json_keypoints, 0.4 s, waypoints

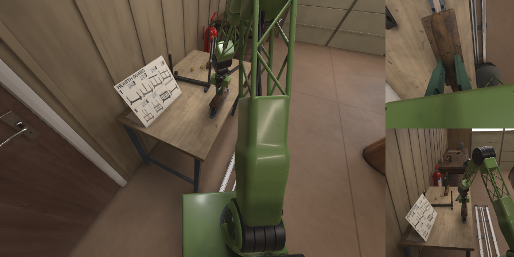R 796 -37 859, 7 -12 -99, -51 -86 7, 21. Base. Camera 13 192 1487, 62 -4 -78, -6 -100 0
{"arm": {"points": [787.6, -22.6, 977.9, 806.4, -19.0, 857.6, 785.5, -54.4, 860.4]}, "base": [0.0, 0.0, 0.000]}

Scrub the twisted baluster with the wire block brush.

{"arm": {"points": [834.7, -52.1, 974.0, 847.4, -56.9, 854.4, 837.2, -74.1, 855.6]}, "base": [0.3, -0.1, 0.000]}
